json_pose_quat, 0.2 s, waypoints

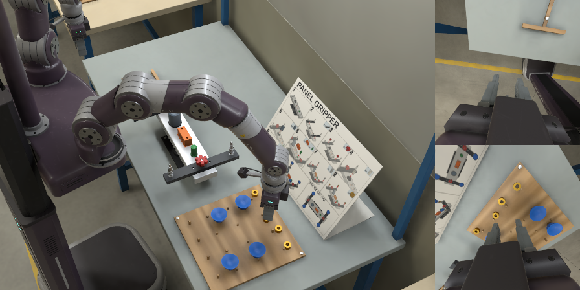R 399 -509 111, 0 1 -100, -74 -68 -1, 36. L 262 408 167, 0 0 -100, -21 -98 0, 37. Base. Camera -271 -1192 1448, 39 54 -74, 82 -58 0
{"right": {"position": [0.399, -0.509, 0.111], "rotation": [0.005, -0.915, 0.402, 0.004], "gripper": 0.036}, "left": {"position": [0.262, 0.408, 0.167], "rotation": [0.000, -0.994, 0.107, 0.001], "gripper": 0.037}, "base": [0.000, 0.000, 0.000]}

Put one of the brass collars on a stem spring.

{"right": {"position": [0.415, -0.582, 0.076], "rotation": [-0.001, -0.916, 0.402, 0.001]}, "left": {"rotation": [0.002, -0.994, 0.110, 0.003]}, "base": [0.000, 0.000, 0.001]}
